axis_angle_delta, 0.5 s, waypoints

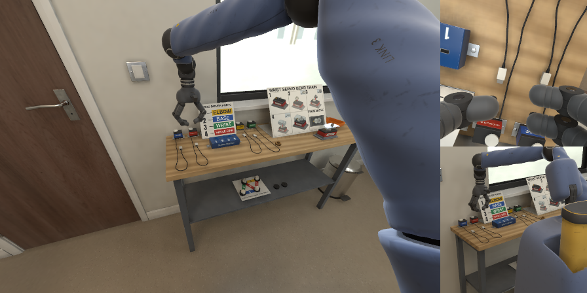R 841 119 138, -1 3 -100, -44 90 3, 27, tips 0 -26 158, 15 24 160, -15 24 160. Base. Head -2 32. Camera 146 -5 438, 84 -3 -54, -4 -100 0

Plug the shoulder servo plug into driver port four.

position: 0.1 0.0 -3.4; gripper: 2.7; thumb: 0.0 0.0 0.0; index: 0.0 0.0 0.0; middle: 0.0 0.0 0.0
head: -0.1 0.1
